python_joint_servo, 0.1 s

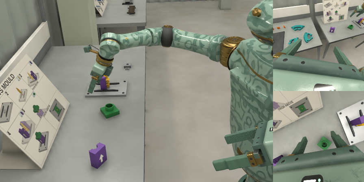R joints 96 62 -78 87 -141 100 23, 605 -444 1006, 38 -17 -91, -48 -88 -3, 81. L joints 21 79 33 141 -105 81 -16, 403 267 1192, 71 -49 -50, -65 -74 -20, 110. Torso joints 279. Base. Camera 704 713 1664, -20 -83 -52, -96 26 -5
right.servo_j([1.682, 1.074, -1.361, 1.518, -2.469, 1.740, 0.404])
right.gripper.move(0.081)
left.servo_j([0.364, 1.375, 0.573, 2.464, -1.836, 1.422, -0.274])
left.gripper.move(0.110)
torso.move(0.279)
base.move(0.000, 0.000, 0.000)

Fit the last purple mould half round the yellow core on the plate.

right.servo_j([1.686, 0.941, -1.383, 1.507, -2.527, 1.818, 0.544])
left.servo_j([0.363, 1.373, 0.573, 2.464, -1.836, 1.422, -0.275])
